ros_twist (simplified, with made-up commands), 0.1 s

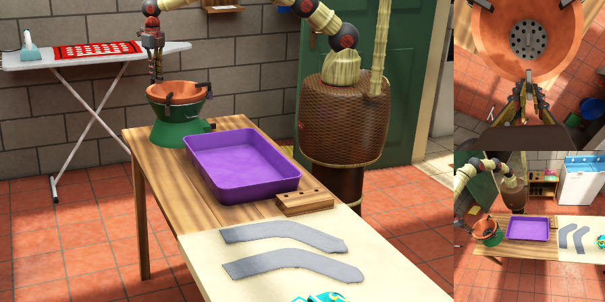R 804 -188 250, -1 1 -100, 82 57 0, 11. Base. Camera 1139 2062 926, -25 -87 -42, -96 28 1

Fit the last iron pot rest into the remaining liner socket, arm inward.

twist: {linear: {x: 0.001, y: 0.002, z: -0.060}, angular: {x: 0.00, y: 0.00, z: 0.00}}
gripper: {position: 0.000}
cmd_vel: {linear: {x: 0.000, y: 0.000}, angular: {z: 0.00}}
